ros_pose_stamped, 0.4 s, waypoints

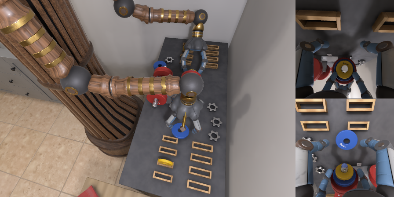R 598 -175 883, 0 5 -100, -70 71 4, 135, tips 0 -77 179, 77 0 179, 0 78 179, -78 0 179. L 598 167 860, 3 -65 -76, 69 56 -46, 128, tips 0 77 179, 77 0 179, -18 -70 177, -72 -17 178. Base. Camera 583 -547 1621, -21 50 -84, 96 26 -9
right_pose: {position: {x: 0.5975, y: -0.1747, z: 0.8827}, orientation: {x: -0.380, y: 0.925, z: 0.024, w: 0.012}}
right_gripper: {position: 0.1354}
right_thumb: {thumb_x: 0.0000, thumb_y: -0.0770, thumb_z: 0.1788}
right_index: {index_x: 0.0765, index_y: 0.0001, index_z: 0.1791}
right_middle: {middle_x: 0.0000, middle_y: 0.0780, middle_z: 0.1787}
right_ring: {ring_x: -0.0778, ring_y: 0.0001, ring_z: 0.1787}
left_pose: {position: {x: 0.5985, y: 0.1671, z: 0.8605}, orientation: {x: 0.343, y: 0.872, z: -0.320, w: 0.142}}
left_gripper: {position: 0.1277}
left_thumb: {thumb_x: 0.0000, thumb_y: 0.0771, thumb_z: 0.1791}
left_index: {index_x: 0.0773, index_y: 0.0000, index_z: 0.1791}
left_middle: {middle_x: -0.0179, middle_y: -0.0702, middle_z: 0.1771}
left_ring: {ring_x: -0.0725, ring_y: -0.0172, ring_z: 0.1777}
base: {forward: 0.0000, left: 0.0000, turn_left: 0.000}

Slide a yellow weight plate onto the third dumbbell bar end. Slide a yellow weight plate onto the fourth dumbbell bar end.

right_pose: {position: {x: 0.5980, y: -0.1748, z: 0.8825}, orientation: {x: -0.380, y: 0.925, z: 0.024, w: 0.012}}
right_gripper: {position: 0.1357}
right_thumb: {thumb_x: 0.0000, thumb_y: -0.0775, thumb_z: 0.1789}
right_index: {index_x: 0.0768, index_y: 0.0001, index_z: 0.1790}
right_middle: {middle_x: 0.0001, middle_y: 0.0776, middle_z: 0.1787}
right_ring: {ring_x: -0.0779, ring_y: 0.0004, ring_z: 0.1787}
left_pose: {position: {x: 0.5986, y: 0.1654, z: 0.8584}, orientation: {x: 0.341, y: 0.875, z: -0.315, w: 0.140}}
left_gripper: {position: 0.1379}
left_thumb: {thumb_x: 0.0000, thumb_y: 0.0770, thumb_z: 0.1791}
left_index: {index_x: 0.0777, index_y: 0.0000, index_z: 0.1791}
left_middle: {middle_x: -0.0082, middle_y: -0.0805, middle_z: 0.1791}
left_ring: {ring_x: -0.0770, ring_y: -0.0010, ring_z: 0.1789}
base: {forward: 0.0000, left: -0.0001, turn_left: 0.000}
